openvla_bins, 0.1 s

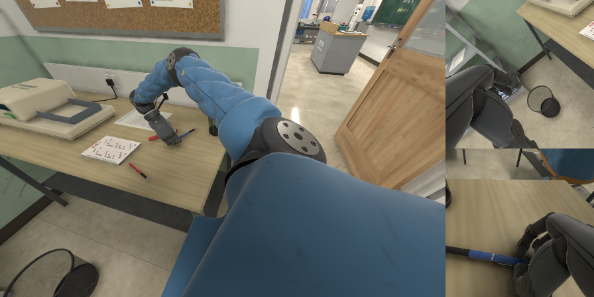R -211 -36 686, 21 51 83, 53 65 -54, 0, tips 17 33 108, 25 54 108, 6 44 67, -13 41 59. L -361 104 188, 0 74 68, 96 19 -20, 96, tips 17 13 122, 29 -106 123, 6 -107 125, -18 -107 121. Camera 443, 0 -73 -68

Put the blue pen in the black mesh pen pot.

128 121 121 128 128 136 0 127 126 129 128 130 130 128 128 128 128 128 128 128 128 128 128 128 128 255 128 128 128 128 128 128 128 128 128 128 128 128
